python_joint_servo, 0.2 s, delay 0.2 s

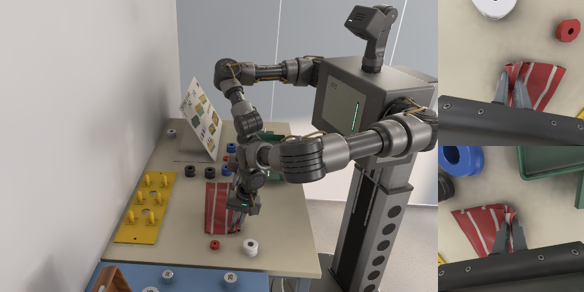R joints 93 12 -120 114 -67 -20 -61, 458 -132 20, 20 -6 -98, -93 31 -21, 7. L joints 91 12 -116 99 -60 -14 67, 525 81 21, 19 -7 -98, 93 -31 20, 11. Torso joints 774. Base. Camera 829 931 838, -24 -84 -49, -96 27 0
right.servo_j([1.628, 0.210, -2.103, 1.998, -1.167, -0.342, -1.068])
right.gripper.move(0.007)
left.servo_j([1.588, 0.203, -2.016, 1.719, -1.049, -0.236, 1.170])
left.gripper.move(0.011)
torso.move(0.774)
base.move(0.000, 0.000, 0.000)

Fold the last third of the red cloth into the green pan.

right.servo_j([1.720, 0.229, -2.063, 2.050, -1.197, -0.257, -1.042])
right.gripper.move(0.005)
left.servo_j([1.661, 0.212, -1.970, 1.753, -1.107, -0.172, 1.201])
left.gripper.move(0.006)
